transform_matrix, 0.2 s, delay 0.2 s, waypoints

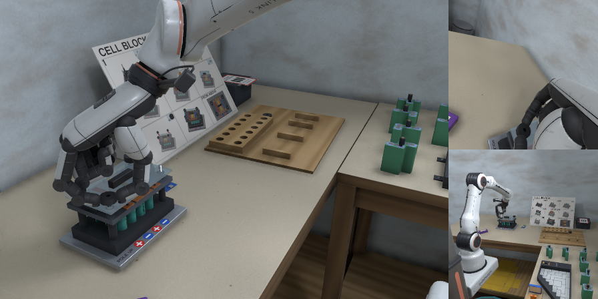R 640 137 99, -8 8 -99, 65 76 0, 10, tips 25 44 154, 25 86 156, 9 64 89, -14 61 79, -31 59 72. Base. Camera 173 497 469, 51 -74 -44, -83 -56 0
matrix: -0.759 0.646 -0.084 0.640 0.642 0.763 0.077 0.137 0.114 0.004 -0.993 0.099; gripper: 0.010; thumb: 0.025 0.044 0.154; index: 0.025 0.086 0.156; middle: 0.009 0.064 0.089; ring: -0.014 0.061 0.079; little: -0.031 0.059 0.072
base: 0.000 0.000 0.000

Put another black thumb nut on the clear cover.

matrix: -0.758 0.646 -0.086 0.640 0.642 0.763 0.076 0.138 0.114 0.002 -0.993 0.100; gripper: 0.017; thumb: 0.025 0.040 0.154; index: 0.025 0.092 0.156; middle: 0.009 0.063 0.094; ring: -0.014 0.060 0.083; little: -0.031 0.058 0.075
base: 0.000 0.000 -0.001
